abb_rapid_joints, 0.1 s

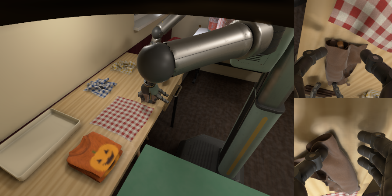R joints 88 20 -122 81 -50 21 -31, 510 -71 807, -22 25 -94, -97 -11 20, 45, tips 0 -33 145, 23 30 147, 0 30 147, -23 31 147. L joints 86 53 -115 115 -46 -10 -12, 461 176 836, 12 -30 -95, 93 38 -1, 50, tips 0 36 145, 23 -102 130, 0 -32 147, -23 -99 132. Torso joints 765. Base. Camera 173 842 1446, 32 -70 -64, -91 -42 1
T_ROB_R: MoveAbsJ [88.1,20.0,-121.6,81.0,-50.4,21.0,-31.0], vmax, fine, tool0;
T_ROB_R: g_MoveTo 45.1;
T_ROB_R: Set_thumb [0.0,-32.6,144.9];
T_ROB_R: Set_index [23.0,30.1,146.8];
T_ROB_R: Set_middle [0.0,30.2,146.5];
T_ROB_R: Set_ring [-23.0,30.5,146.6];
T_ROB_L: MoveAbsJ [86.4,52.7,-115.1,115.0,-46.2,-10.0,-11.8], vmax, fine, tool0;
T_ROB_L: g_MoveTo 49.8;
T_ROB_L: Set_thumb [0.0,35.9,144.9];
T_ROB_L: Set_index [23.0,-101.7,130.0];
T_ROB_L: Set_middle [0.0,-31.6,146.5];
T_ROB_L: Set_ring [-23.0,-99.3,132.1];
Set_torso [765.4];
Set_base [0.0,0.0,0.0];

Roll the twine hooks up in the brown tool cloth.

T_ROB_R: MoveAbsJ [88.0,19.8,-121.6,80.6,-50.5,21.4,-31.1], vmax, fine, tool0;
T_ROB_R: g_MoveTo 46.7;
T_ROB_R: Set_thumb [0.0,-33.9,144.9];
T_ROB_R: Set_index [23.0,30.2,146.9];
T_ROB_R: Set_middle [0.0,29.9,146.8];
T_ROB_R: Set_ring [-23.0,30.0,146.7];
T_ROB_L: MoveAbsJ [83.4,55.6,-114.9,115.4,-40.7,-10.7,-13.2], vmax, fine, tool0;
T_ROB_L: g_MoveTo 41.0;
T_ROB_L: Set_thumb [0.0,31.6,144.9];
T_ROB_L: Set_index [23.0,-102.2,128.6];
T_ROB_L: Set_middle [0.0,-27.0,146.5];
T_ROB_L: Set_ring [-23.0,-102.1,129.5];
